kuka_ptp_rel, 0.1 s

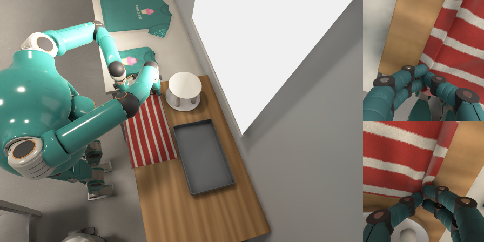R joints 107 0 -104 51 108 -56 -39, 495 182 24, 15 14 -98, -31 95 9, 0, tips 0 -9 147, 12 7 148, -12 5 148. L joints 56 56 -56 133 -115 101 10, 328 185 26, 8 8 -99, 32 -95 -5, 0, tips 0 7 146, 12 -2 146, -12 -6 146. Torso joints 480. Base. Camera 334 -547 1059, 21 44 -87, 96 -25 11

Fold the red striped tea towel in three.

R: PTP_REL {A1 0.50, A2 0.74, A3 0.23, A4 1.03, A5 0.12, A6 -0.22, A7 0.28}
R: SET_thumb({thumb_x 0.0, thumb_y 1.1, thumb_z -0.3})
R: SET_index({index_x 0.0, index_y 2.8, index_z 0.2})
L: PTP_REL {A1 2.23, A2 0.92, A3 -1.11, A4 0.06, A5 1.87, A6 -0.90, A7 0.69}
L: GRIP(0.3)
